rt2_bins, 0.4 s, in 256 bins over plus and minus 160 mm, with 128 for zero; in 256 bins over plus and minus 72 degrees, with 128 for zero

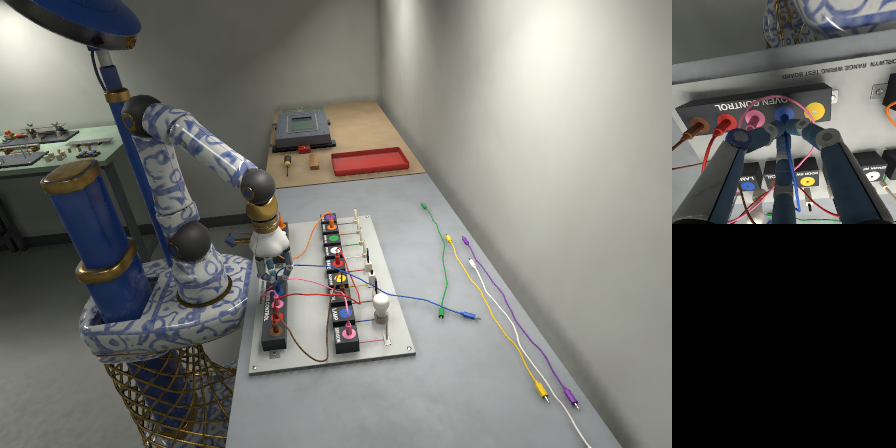R 292 -152 90, 0 -1 -100, 62 79 0, 2, tips 0 -8 147, 9 5 148, -9 5 148. Base. Camera 412 -934 702, 4 85 -52, 99 -9 -7

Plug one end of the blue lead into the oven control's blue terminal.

0 128 128 118 128 128 128 218 128 143 119 109 118 113 146 117 113 128 128 128
